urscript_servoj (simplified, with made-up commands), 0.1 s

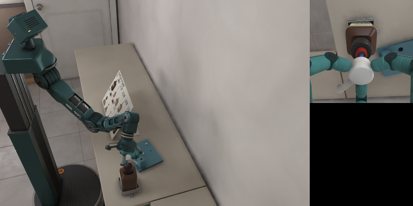R joints 34 48 81 -43 -113 -124, 472 -348 245, 1 0 -100, 39 92 0, 33, tips 0 -25 134, 21 12 134, -22 12 135. Torso joints 703. Base. Camera 463 -1207 1377, 12 75 -66, 99 -13 3
servoj([0.5965, 0.8460, 1.4111, -0.7453, -1.9653, -2.1653])
rq_move(198)
set_thumb([0.000, -0.025, 0.134])
set_index([0.021, 0.012, 0.134])
set_middle([-0.022, 0.012, 0.135])
set_torso([0.703])
set_base([0.000, 0.000, 0.0000])

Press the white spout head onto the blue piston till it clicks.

servoj([0.6105, 0.7960, 1.5137, -0.6349, -1.8727, -2.3715])
rq_move(189)
set_thumb([0.000, -0.028, 0.134])
set_index([0.024, 0.013, 0.135])
set_middle([-0.023, 0.013, 0.135])
set_base([0.000, 0.000, 0.0002])
